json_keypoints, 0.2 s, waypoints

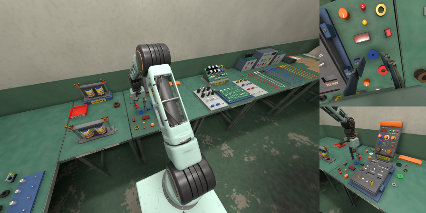R 596 29 56, -1 0 -100, 5 100 0, 56. Base. Camera -5 105 682, 64 -26 -72, -37 -93 0
{"arm": {"points": [597.9, 28.8, 175.7, 594.7, -9.3, 55.7, 598.2, 67.1, 55.7]}, "base": [0.0, 0.0, 0.000]}

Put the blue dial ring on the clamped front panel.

{"arm": {"points": [598.1, 29.3, 169.2, 594.9, -8.8, 49.2, 598.4, 67.5, 49.2]}}
